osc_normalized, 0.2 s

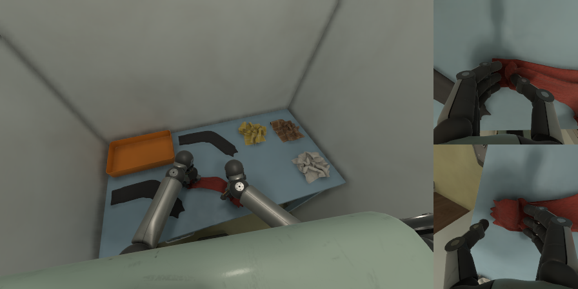R 349 -161 832, -20 -16 -97, 77 58 -26, 63, tips 0 -40 145, 23 39 146, 0 40 146, -23 40 146. L 472 78 822, 0 2 -100, -4 -100 -2, 16, tips 0 18 145, 23 -16 147, 0 -16 147, -23 -17 146. Base. Head -9 54. Camera 125 -11 1624, 58 -9 -81, -15 -99 0

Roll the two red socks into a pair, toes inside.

[-0.052, -0.040, 0.002, 0.000, 0.000, 0.000, 0.02, 0.000, 0.000, 0.000, 0.000, 0.000, 0.000, 0.000, 0.000, 0.000, 0.000, 0.000, 0.000, 0.000, 0.000, 0.000, 0.000, 0.000, 0.000, 0.76, 0.000, 0.000, 0.000, 0.000, 0.000, 0.000, 0.000, 0.000, 0.000, 0.000, 0.000, 0.000, 0.000, 0.000, 0.000, 0.000, 0.000]
